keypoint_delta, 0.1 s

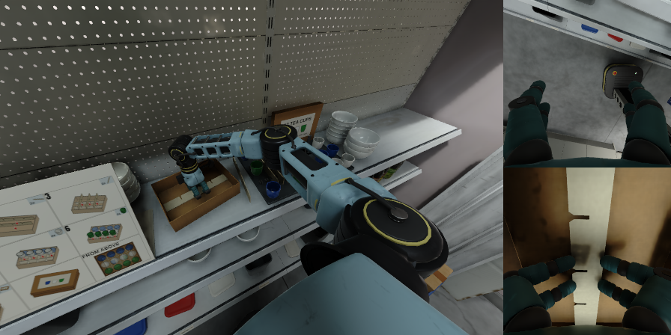R -215 541 425, 0 100 0, 64 0 -76, 28, tips 18 -21 109, 19 23 109, -19 21 109, -19 -22 109. L -520 420 -163, 0 100 0, 74 0 67, 112, tips 19 66 131, 19 -66 131, -19 -66 131, -19 66 131. Base. Head -42 43. Camera 543, 0 69 73, 100 0 0

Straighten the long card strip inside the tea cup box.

R499488499510500489492500512t500504498i500497499m500495498r500504498 L500500500500500499500500499 B500500500
